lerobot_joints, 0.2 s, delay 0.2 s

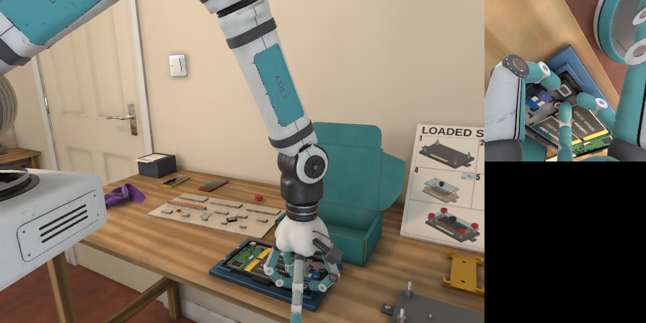R joints 48 46 111 0 23 -125, 376 -355 21, 0 0 -100, 23 97 0, 31, tips 0 -23 132, 107 -35 134, 14 19 132, -14 19 132, -108 -35 133. Torso joints 742. Base. Camera -210 -449 442, 91 32 -27, 32 -95 -4
{"j1.pos": 48.2, "j2.pos": 45.5, "j3.pos": 111.2, "j4.pos": -0.3, "j5.pos": 23.3, "j6.pos": -124.8, "grip.pos": 19, "thumb_x.pos": 0.0, "thumb_y.pos": -23.4, "thumb_z.pos": 132.3, "index_x.pos": 107.4, "index_y.pos": -34.7, "index_z.pos": 134.1, "middle_x.pos": 13.7, "middle_y.pos": 18.7, "middle_z.pos": 132.4, "ring_x.pos": -13.9, "ring_y.pos": 19.1, "ring_z.pos": 132.0, "little_x.pos": -108.0, "little_y.pos": -35.2, "little_z.pos": 133.2, "t1.pos": 742.2, "forward.pos": 0.0, "left.pos": 0.0, "turn_left.pos": 0.0}

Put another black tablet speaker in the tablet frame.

{"j1.pos": 48.2, "j2.pos": 45.0, "j3.pos": 111.4, "j4.pos": -0.3, "j5.pos": 23.6, "j6.pos": -124.8, "grip.pos": 21, "thumb_x.pos": 0.0, "thumb_y.pos": -24.5, "thumb_z.pos": 132.3, "index_x.pos": 112.0, "index_y.pos": -36.2, "index_z.pos": 129.5, "middle_x.pos": 15.0, "middle_y.pos": 19.9, "middle_z.pos": 132.4, "ring_x.pos": -14.7, "ring_y.pos": 20.4, "ring_z.pos": 132.0, "little_x.pos": -111.5, "little_y.pos": -35.7, "little_z.pos": 130.2, "t1.pos": 742.2, "forward.pos": 0.0, "left.pos": -0.1, "turn_left.pos": 0.0}
